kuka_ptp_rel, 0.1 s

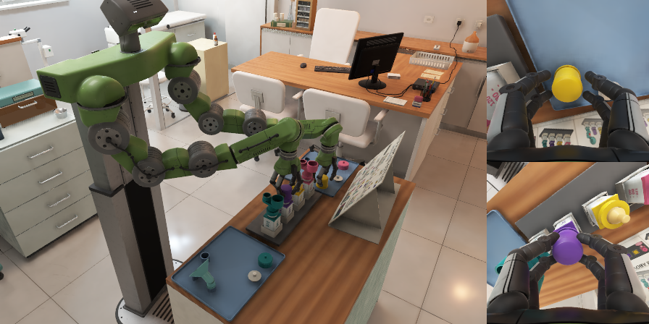R joints -38 32 47 31 125 141 114, 524 151 150, 0 -1 -100, 65 76 0, 24, tips 21 -19 145, 18 21 145, -18 19 145, -18 -20 145. L joints 24 34 37 21 143 113 3, 605 434 41, 0 0 -100, 43 90 0, 51, tips 19 33 147, 18 -34 147, -18 -34 147, -18 34 147. Torso joints 749. Base. Camera 827 -850 952, -36 76 -55, 90 43 -1

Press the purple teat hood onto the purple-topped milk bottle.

R: GRIP(9.0)
L: GRIP(51.7)
